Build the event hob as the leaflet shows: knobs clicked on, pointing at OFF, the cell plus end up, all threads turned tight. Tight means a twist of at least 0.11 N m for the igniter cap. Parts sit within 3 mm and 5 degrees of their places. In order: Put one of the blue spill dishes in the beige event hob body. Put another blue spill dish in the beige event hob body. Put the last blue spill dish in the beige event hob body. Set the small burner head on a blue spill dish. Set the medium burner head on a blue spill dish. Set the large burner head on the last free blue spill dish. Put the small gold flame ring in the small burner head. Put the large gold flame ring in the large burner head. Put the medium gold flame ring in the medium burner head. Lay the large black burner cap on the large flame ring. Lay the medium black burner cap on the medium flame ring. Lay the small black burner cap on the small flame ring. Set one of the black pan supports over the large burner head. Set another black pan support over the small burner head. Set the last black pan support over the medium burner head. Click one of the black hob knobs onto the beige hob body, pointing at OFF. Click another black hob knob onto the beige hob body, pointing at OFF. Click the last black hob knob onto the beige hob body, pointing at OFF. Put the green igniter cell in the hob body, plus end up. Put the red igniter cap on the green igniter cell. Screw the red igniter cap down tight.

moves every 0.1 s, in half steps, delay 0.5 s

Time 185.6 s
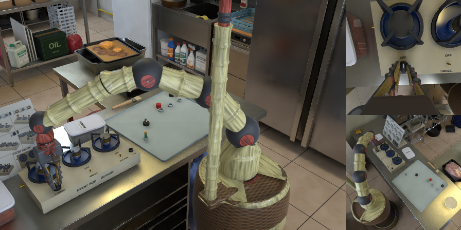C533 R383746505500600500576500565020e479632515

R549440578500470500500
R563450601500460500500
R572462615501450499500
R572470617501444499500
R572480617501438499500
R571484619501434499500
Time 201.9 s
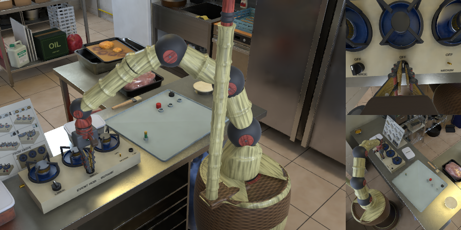C533 R412746530501600500576500565009e498616526

R503490500
hold
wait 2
R503492500501500501511
hold
hold
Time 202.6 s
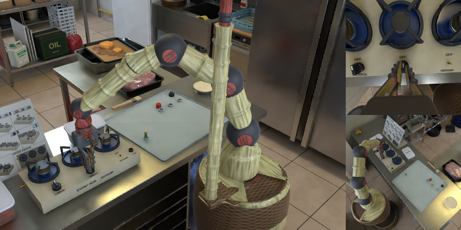C533 R412746530500600500576500565009e498615526

hold
hold
hold
R503500500
hold
hold
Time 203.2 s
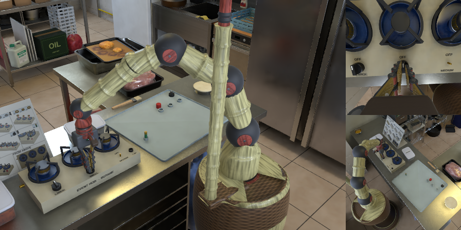C533 R412746530500600500576500565013e499615526

hold
R503478500
R504458504500500500503
R514440526
R529440552500502500500
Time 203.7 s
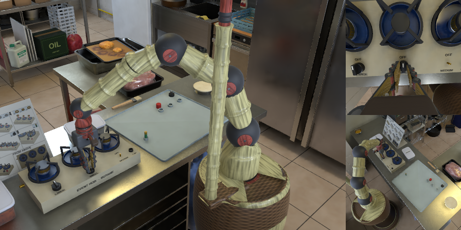C533 R412746530500600500576500565020e499615526

R544444587500504500500
R554454611500506500500
R559464627500508500500
R560472628501508499500
R562480627501508499500
R562484627501508499500
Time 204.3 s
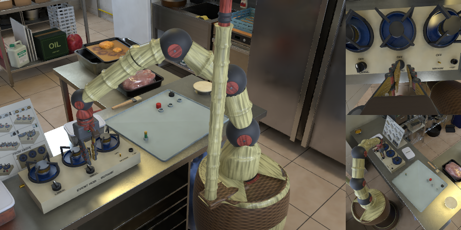C533 R415735537500600500576500565023e507609530

R562486629501510499500
R560488631501510499500
R560490631503510500500
R562492629503510500500
R563492631504512498500
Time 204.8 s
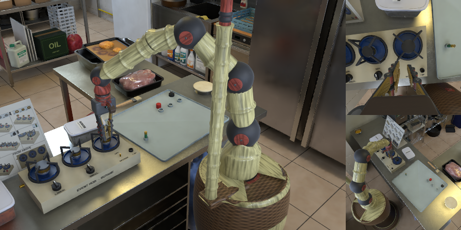C533 R429728569499600499580501559023e517604541

R563494631503512497500
R562496629501512499500
R560498631501512499500
R562500632503512500500
R563500631503512500500
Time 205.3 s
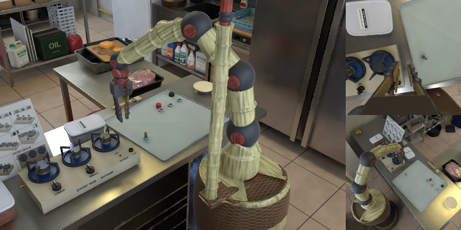C533 R444726601499600499585501552023e522604554

R562502629503512500500
R562502629504512498500
R560506631504510498500
R562508629501510499500
R562512629501510499500
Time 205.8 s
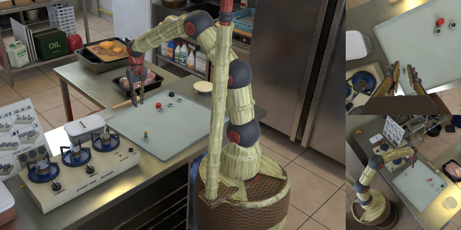C533 R458726635499600499590501543023e525609569

R562514629503510500500
R562518629503510500500
R560522628503510500500
R559530627503510500500
R559540624503508500500
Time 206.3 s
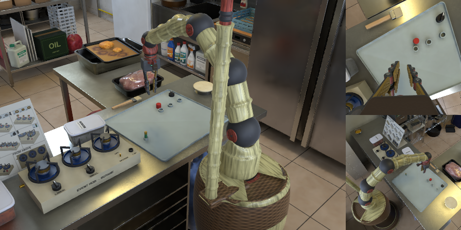C533 R473728667500600499594500534023e527619588

R554554614503508500500
R549564602503506500500
R537574576503504500500
R526574552503504500500
R511562523
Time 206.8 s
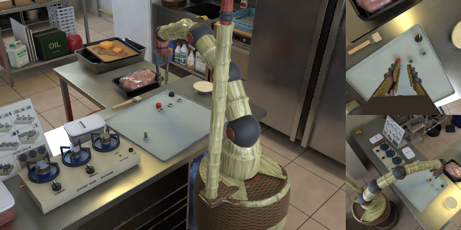C533 R487734700500600499597500526023e530639610

R505542507
R498520496
hold
hold
hold
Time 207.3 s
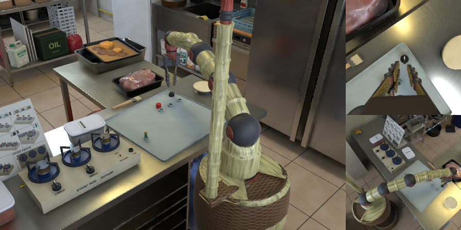C533 R497751721500600499598500521023e533665624

hold
hold
R500496494
R498496493
R498496490
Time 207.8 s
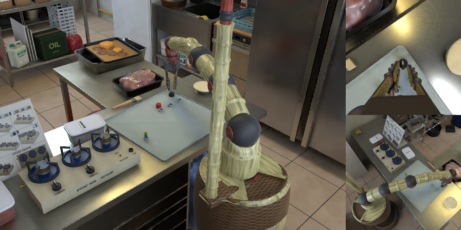C533 R497755722500600500598500521023e532666624

hold
hold
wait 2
R501506499
R500514500
R501526499
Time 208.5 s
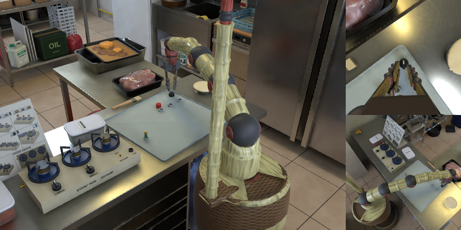C533 R497755721500600500598500521023e532665623

R500526497500498500477
R501524493
R500514494
R501504496
hold
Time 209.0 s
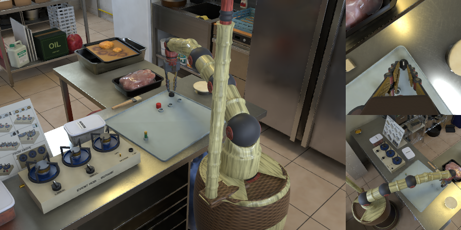C533 R497758722500600500598500521023e532667624

R501496496
hold
hold
hold
hold
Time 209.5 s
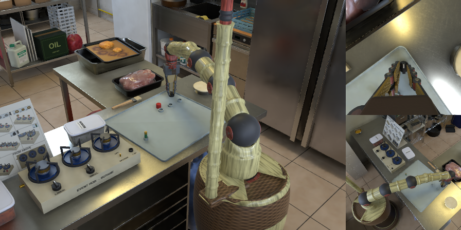C533 R497763722500600500598500522015e532670625

hold
R501478493
R499458489
R494424476501498501500
R487406457500496500500
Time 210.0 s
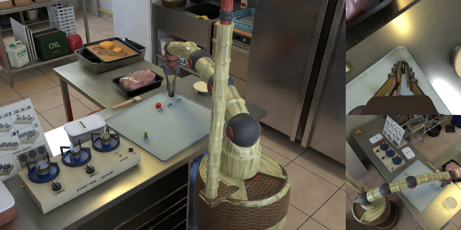C533 R497763722500600500598500522009e532670625

R477400432500494500500
R470414410499494499500
R464430393499492499500
R459442384499490499500
R456456375497490500500
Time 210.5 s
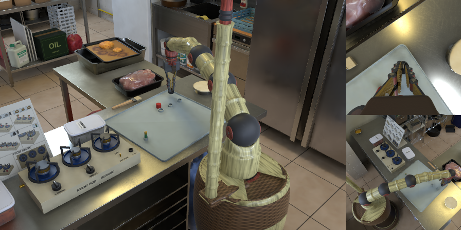C533 R496751718500600500597500523009e532658621

R455464370497490500500
R456472368497488500500
R455476367499488499500
R454482368497488500500
R454486368497488500500
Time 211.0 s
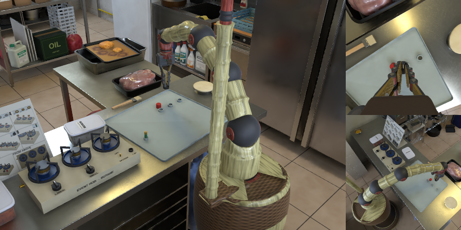C533 R487734692500600501595500530009e530630601

R455490370497486500500
R456492368497486500500
R456496368497486500500
R456496368497488500500
R456498368497488500500
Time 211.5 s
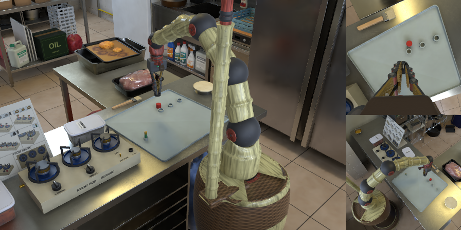C533 R476730660500600501592500540009e529614580

R456498368499488501500
R455498370499486501500
R456498368497488500500
R455500370497488500500
R455502370497488500500
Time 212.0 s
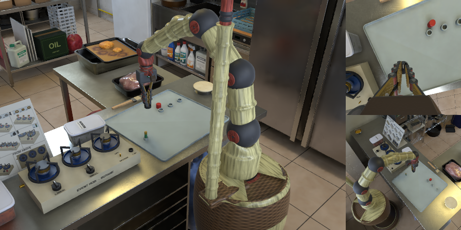C533 R465729626500600501587499550009e528605562

R456506368497490500500
R456508368497490500500
R457516371496490502500
R457520377497492503500
R464528393499494501500
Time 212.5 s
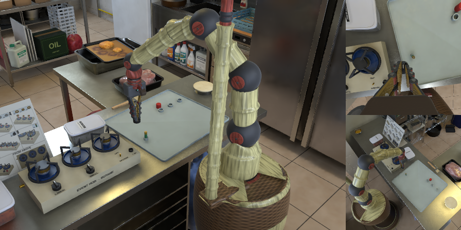C533 R453730594501600501581499559009e528601547

R472534414499496501500
R484536446
R491532474
R498518493
hold
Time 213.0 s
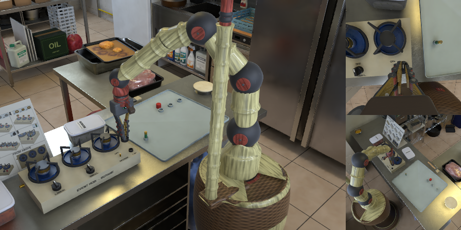C533 R443734563500600501577499564009e523602537

hold
R503496497
hold
hold
hold
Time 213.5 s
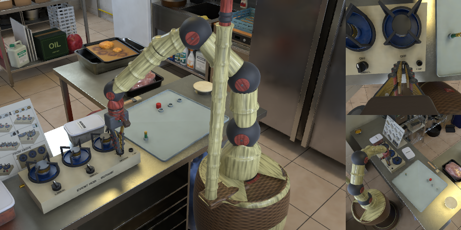C533 R440741555500600500576500565009e519604535

R504498504
hold
hold
R503496500
R503496500
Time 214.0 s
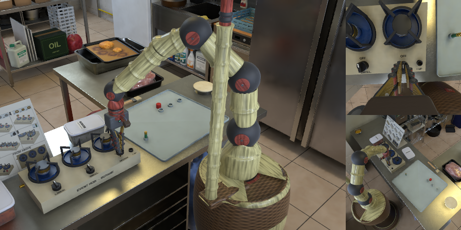C533 R440741555500600500576500565009e519604535

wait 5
R503498500
R500500500
R500504500
R503506500
R504508498
R504508498
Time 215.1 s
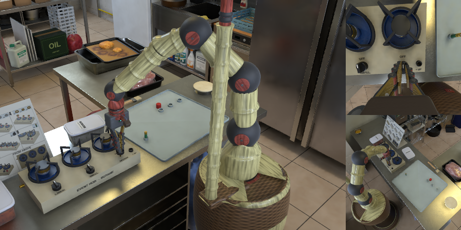C533 R440741556500600500576500565009e519604535

R504510498
R503510500
R503508500
R503506500
R503508500
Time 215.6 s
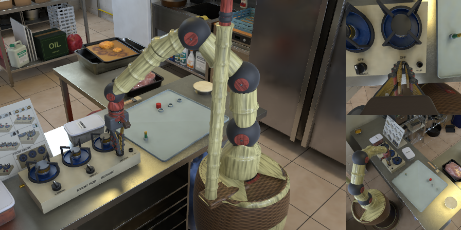C533 R440744556500600500576500565009e518605536

R503510500
R503516500
R503520500
R503522500
R500498500500500500500
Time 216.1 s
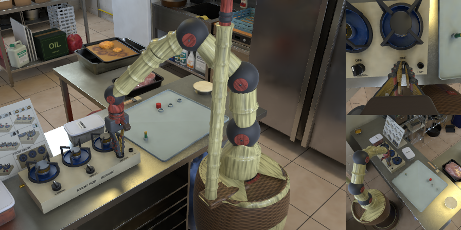C533 R440746556500600500576500565009e516606536

R503498500
hold
hold
hold
hold
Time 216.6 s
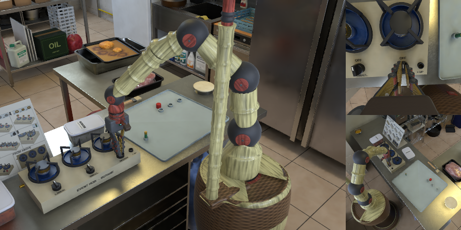C533 R440746556500600500576500565009e515607536

R503494500
R503490500
hold
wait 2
R503492500500500500511
R503494500
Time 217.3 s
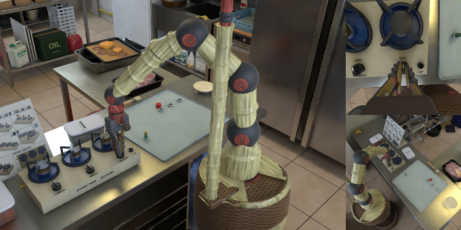C533 R440746556500600500576500565009e516606536

hold
hold
hold
hold
hold
hold
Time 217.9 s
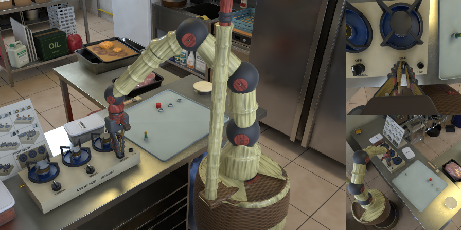C533 R440745556500600500576500565016e517606536

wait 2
R503480500
R504460501500500500507
R511442518
R524438540
R537446573
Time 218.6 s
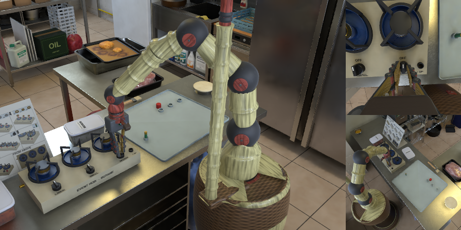C533 R440746556500600500576500565020e516606536

R549460599
R558476615
R558486621
R558500621
R558512618
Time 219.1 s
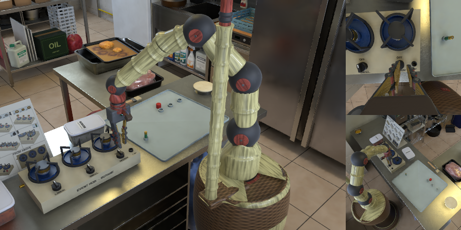C533 R444734563500600500576500565025e524601537

R555532610
R550550598
R537566570
R521568543
R511556518
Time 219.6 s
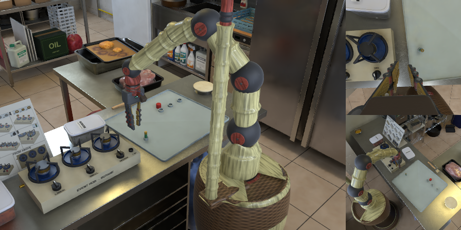C533 R457732593500600499576501565027e529601548

R506538505
R504516498
hold
hold
hold
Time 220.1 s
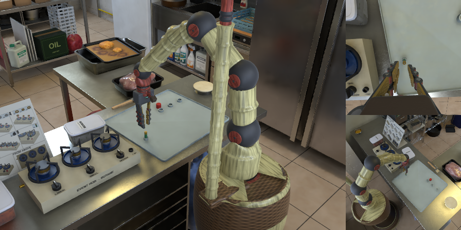C533 R465747609500600499576501565027e525608559

hold
R501512501
R500526500501500501480
R501532499
R501524499
R504512498
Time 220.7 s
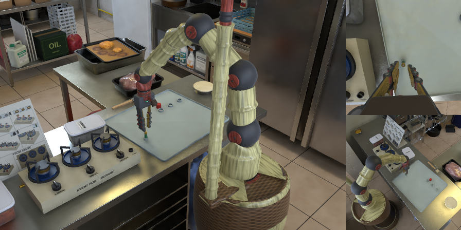C533 R465750609500600500576500565027e524609559

hold
hold
hold
hold
hold
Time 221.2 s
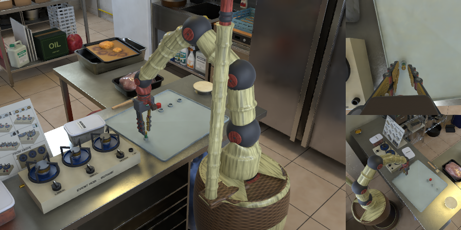C533 R464756609500600500576500565027e522612561

hold
hold
R503478500
R501456499
R500420494
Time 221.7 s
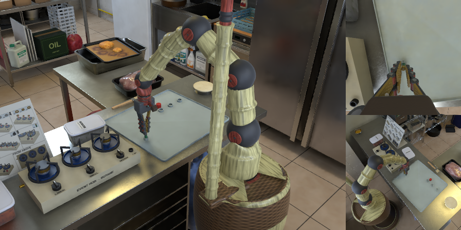C533 R465756609500600500576500565012e522612561

R497398482
R489390458
R483400432
R471426403
R464454383
R461484372
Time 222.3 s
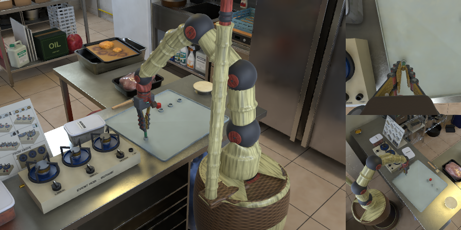C533 R464746609499600501576500565012e527605556

R462500373
R469518390
R476526412
R487532446
R494528476
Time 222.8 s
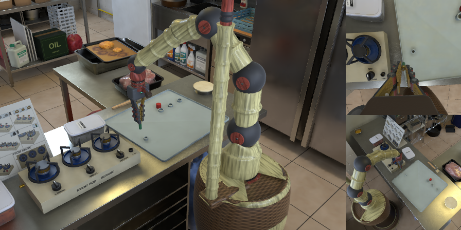C533 R458728587500600502576499565012e533598541

R501516493
hold
hold
hold
R503498500
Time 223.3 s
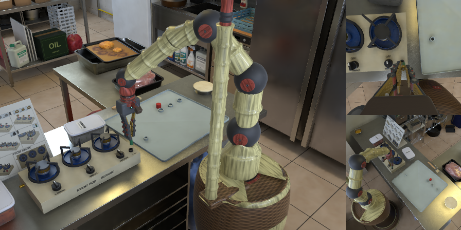C533 R451733565500600501576499565012e529599537

hold
hold
hold
hold
hold
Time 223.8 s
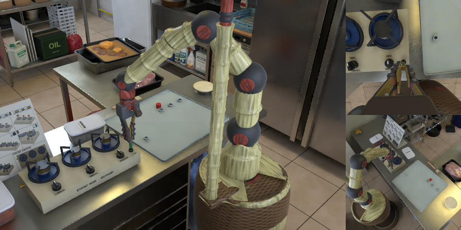C533 R451735565500600501576500565012e529600537

hold
R501500499
R501502499
R503506500
R503506500
R503508500
R503508500
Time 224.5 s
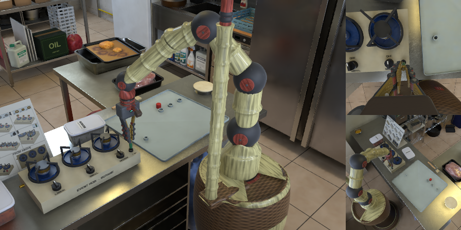C533 R451735565500600501576500565012e528600537

R503508500
R503508500
R503508500
R503508500
R503506500
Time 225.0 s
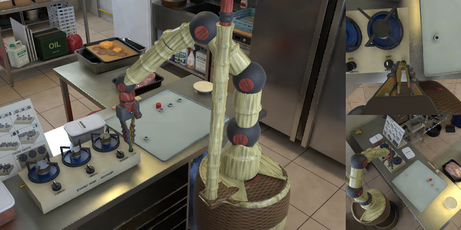C533 R451738565500600500576500565012e527601537

R503506500
R504508498
R504508498
R501508499
R501508499
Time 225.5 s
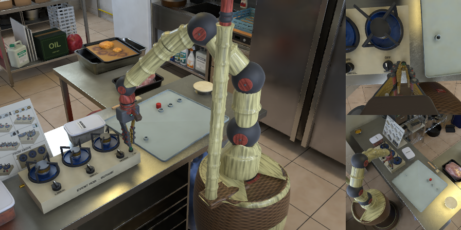C533 R451741565500600500576500565012e525602538

R503508500
R503508500
R503508500499500501500
R503508500
R503506500
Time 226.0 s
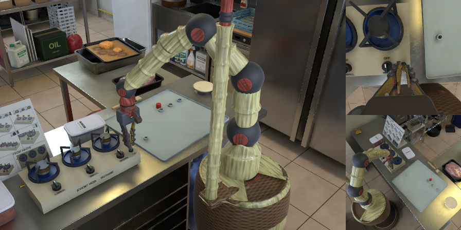C533 R451744565500600501576500565012e524603539

R503506497
hold
hold
R503498500
hold
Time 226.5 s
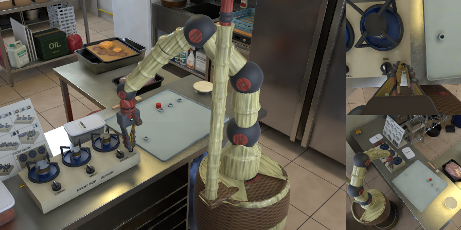C533 R451746565500600500576500565012e522604539

hold
R501498499500500500513
hold
R501496499
hold
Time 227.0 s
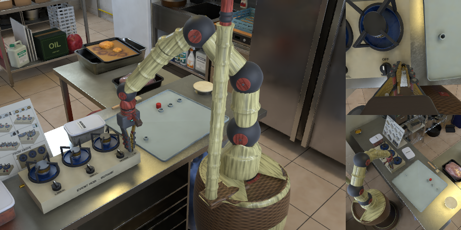C533 R451747565500600500576500565012e522604539

hold
hold
R506496500
hold
hold
hold
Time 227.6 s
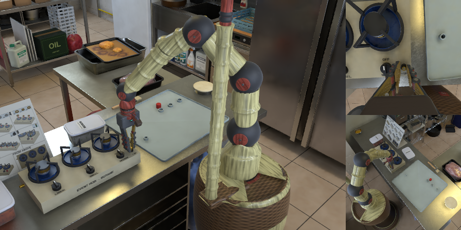C533 R451747565500600500576500565025e522604539

R501480501
R505462507500500500518
R511448533
R520450565
R526458600
R530468623
